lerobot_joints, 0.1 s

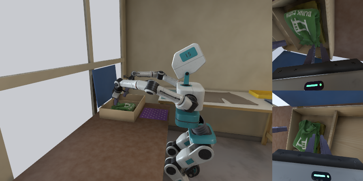R joints 112 24 -112 53 -46 66 22, 671 -118 154, 27 47 -84, 6 -88 -47, 20. L joints 119 20 -127 55 -35 59 20, 674 109 155, 31 -43 -85, 7 90 -43, 20. Torso joints 204. Base. Camera 173 1303 631, 24 -93 -27, -97 -25 0
{"right_j1.pos": 112.2, "right_j2.pos": 24.0, "right_j3.pos": -112.4, "right_j4.pos": 52.6, "right_j5.pos": -46.3, "right_j6.pos": 65.9, "right_j7.pos": 21.6, "right_grip.pos": 16, "left_j1.pos": 119.0, "left_j2.pos": 20.1, "left_j3.pos": -127.0, "left_j4.pos": 55.5, "left_j5.pos": -35.4, "left_j6.pos": 58.8, "left_j7.pos": 19.6, "left_grip.pos": 16, "t1.pos": 204.1, "forward.pos": 0.0, "left.pos": 0.0, "turn_left.pos": 0.0}

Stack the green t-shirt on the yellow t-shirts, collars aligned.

{"right_j1.pos": 112.2, "right_j2.pos": 24.0, "right_j3.pos": -112.4, "right_j4.pos": 52.6, "right_j5.pos": -46.3, "right_j6.pos": 66.0, "right_j7.pos": 21.6, "right_grip.pos": 16, "left_j1.pos": 121.2, "left_j2.pos": 17.1, "left_j3.pos": -127.8, "left_j4.pos": 59.8, "left_j5.pos": -42.2, "left_j6.pos": 53.8, "left_j7.pos": 26.3, "left_grip.pos": 21, "t1.pos": 203.3, "forward.pos": 0.0, "left.pos": 0.0, "turn_left.pos": 0.0}
